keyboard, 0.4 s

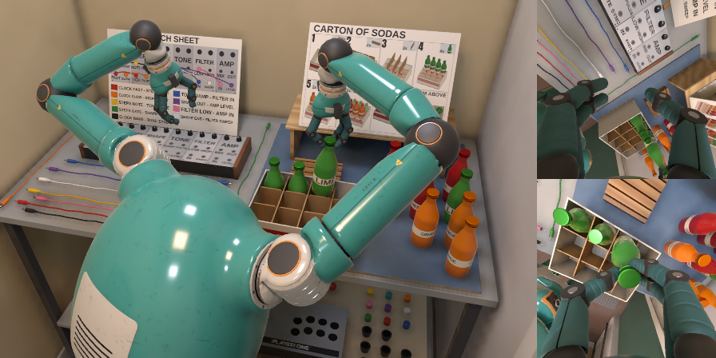R 132 686 986, 0 100 9, 96 -3 28, 12, tips 0 -15 144, 12 12 145, -12 16 146. L -242 677 1129, 21 96 19, 69 -28 67, 49, tips 0 34 145, 12 -32 147, -12 -33 146. Base. Camera 955, -1 63 78, 100 2 0

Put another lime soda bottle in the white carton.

R> a6 f49 w7 k2 l2 x12 thumb 0 -1 1 middle 0 -1 -1
